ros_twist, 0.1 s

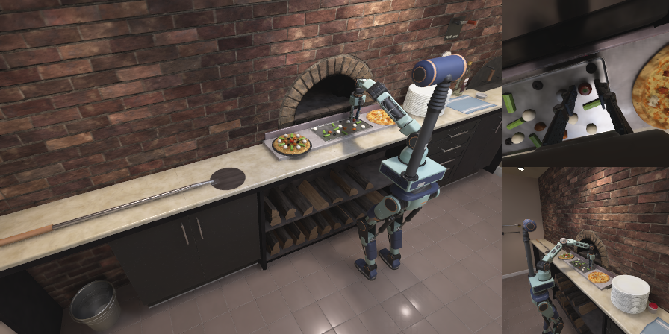R 620 -59 26, 0 -1 -100, 1 -100 1, 42. Base. Camera -863 1353 1030, 75 -28 -60, -38 -92 -5

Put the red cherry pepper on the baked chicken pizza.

twist: {linear: {x: -0.003, y: 0.000, z: 0.006}, angular: {x: 0.00, y: 0.00, z: 0.00}}
gripper: {position: 0.042}
cmd_vel: {linear: {x: 0.000, y: 0.000}, angular: {z: 0.00}}
